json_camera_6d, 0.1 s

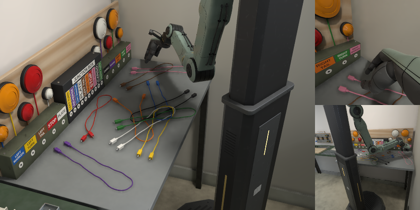R -56 -247 1906, -49 75 44, -7 -54 84, 11, tips 20 35 149, 21 77 150, 8 53 90, -13 48 80. Base. Camera 880, -1 -84 -54
{"arm": {"position": [-0.056, -0.247, 1.906], "rotation": [-0.870, -0.380, -0.315, -0.070, -0.536, 0.841], "gripper": 0.011, "thumb": [0.020, 0.035, 0.149], "index": [0.021, 0.077, 0.150], "middle": [0.008, 0.053, 0.090], "ring": [-0.013, 0.048, 0.080]}, "base": [0.000, 0.000, 0.000]}

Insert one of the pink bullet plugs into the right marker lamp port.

{"arm": {"position": [-0.065, -0.244, 1.914], "rotation": [-0.869, -0.369, -0.330, -0.092, -0.534, 0.840], "gripper": 0.011, "thumb": [0.020, 0.035, 0.149], "index": [0.020, 0.077, 0.150], "middle": [0.008, 0.052, 0.089], "ring": [-0.013, 0.048, 0.080]}, "base": [0.000, 0.000, 0.000]}
